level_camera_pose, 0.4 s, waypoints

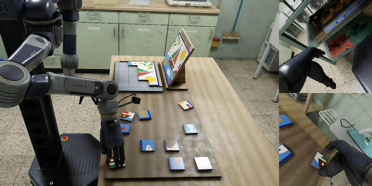R -49 661 530, 0 100 0, 25 0 -97, 63, tips 14 7 124, 24 86 125, 6 86 125, -10 40 66, -21 39 59. L -318 1035 1277, 0 100 0, -100 0 -5, 96, tips 15 12 123, 21 -106 124, 4 -106 125, -13 -107 122, -28 -104 102. Base. Camera 1541, 3 59 81, 100 -5 0
R488665383500600500525500403063t500500500i500500500m500500500r500500500l500500500 L420759569500600500400500495096t500500500i500500500m500500500r500500500l500500500 B500500500

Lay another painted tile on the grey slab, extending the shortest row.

Rm500499500 L421759569
